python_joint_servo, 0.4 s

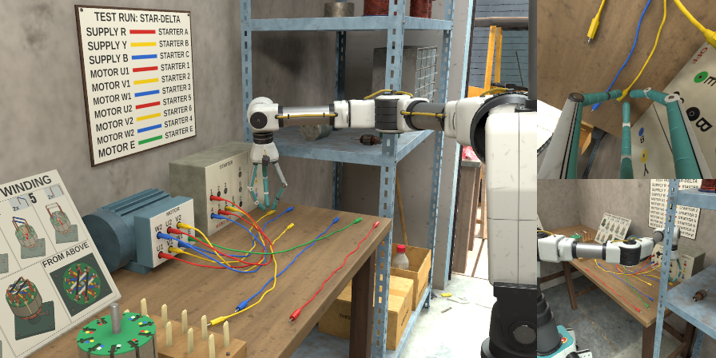R joints 89 49 -86 69 82 -90 23, 693 -469 31, -2 -9 -100, 100 -4 -1, 18, tips 0 -16 199, 12 7 199, -13 8 199. Torso joints 276. Base. Camera 74 900 533, 40 -88 -27, -91 -41 -1
arm.servo_j([1.561, 0.850, -1.499, 1.207, 1.423, -1.579, 0.394])
arm.gripper.move(0.018)
arm.move_thumb(0.000, -0.016, 0.199)
arm.move_index(0.012, 0.007, 0.199)
arm.move_middle(-0.013, 0.008, 0.199)
torso.move(0.276)
base.move(0.000, 0.000, 0.000)

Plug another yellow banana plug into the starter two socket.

arm.servo_j([1.523, 0.844, -1.502, 1.193, 1.405, -1.541, 0.396])
arm.gripper.move(0.001)
arm.move_thumb(0.000, -0.011, 0.198)
arm.move_index(0.008, 0.005, 0.198)
arm.move_middle(-0.008, 0.005, 0.198)
